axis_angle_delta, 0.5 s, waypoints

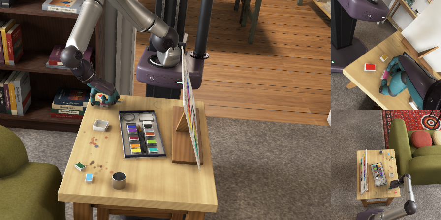R 408 -172 1, 0 0 -100, -32 95 0, 15, tips 17 26 106, 17 68 108, 6 44 74, -10 40 66, -22 39 60. Base. Camera 1713 166 818, -85 -7 -52, -13 99 9

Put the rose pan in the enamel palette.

position: 0.0 0.0 0.2; rotation: -0.30 -0.94 0.16 0.1; gripper: 0.0; thumb: 0.0 0.6 -0.2; index: 0.1 -0.7 -0.3; middle: 0.0 0.0 -0.3; ring: 0.0 0.0 -0.3; little: 0.1 0.0 -0.3
base: 0.0 0.0 0.0
